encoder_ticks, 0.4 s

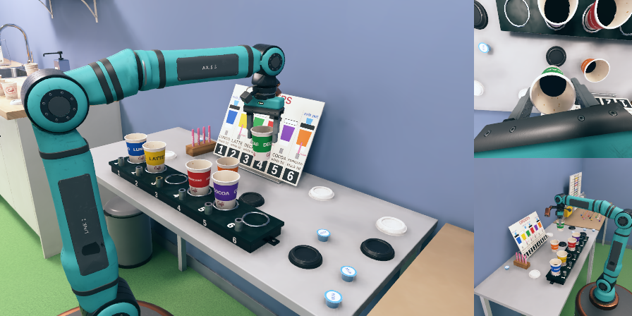R joints -9 -10 98 0 91 -31, 551 78 214, 0 -1 -100, -64 77 -1, 70. Base. Camera 60 -871 572, 37 85 -37, 92 -39 2
1944,1939,3169,2044,3081,1696,70,0,0,2048

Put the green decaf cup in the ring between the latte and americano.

1816,1854,3207,2051,3128,1908,65,0,0,2048
